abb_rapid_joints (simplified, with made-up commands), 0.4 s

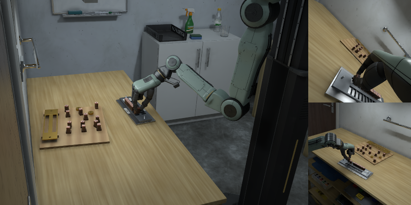R joints 52 -1 117 36 -82 -55, 461 -276 62, 20 -12 -97, 98 11 19, 2, tips 19 40 149, 21 69 151, 8 54 76, -13 51 67. Torso joints 623. Base. Camera 795 1110 774, -26 -86 -43, -96 26 4
MoveAbsJ [52.4,-0.8,116.6,35.6,-82.0,-54.9], v10, fine, tool0;
g_MoveTo 2.5;
Set_thumb [19.4,40.0,148.7];
Set_index [21.4,69.2,150.8];
Set_middle [8.0,53.8,75.8];
Set_ring [-13.3,51.3,67.1];
Set_torso [623.1];
Set_base [0.0,0.0,0.0];

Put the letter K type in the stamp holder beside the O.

MoveAbsJ [52.6,-0.8,115.7,36.2,-81.6,-55.9], v20, fine, tool0;
g_MoveTo 0.0;
Set_thumb [20.3,48.6,146.9];
Set_index [22.6,61.9,148.2];
Set_middle [8.0,53.9,76.2];
Set_ring [-13.3,50.5,67.6];
